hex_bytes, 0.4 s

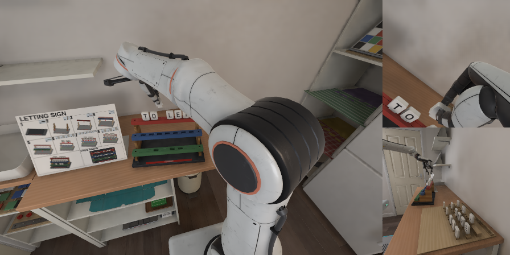R -162 372 630, 17 96 21, -13 -19 97, 0, tips 22 51 177, 23 80 178, 9 63 92, -14 60 81, -31 59 74. Base. Camera 677, 0 66 75, 100 0 0

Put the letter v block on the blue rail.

B9358F89680D924848FEF800800800800800800800800800800800800800800800800800800
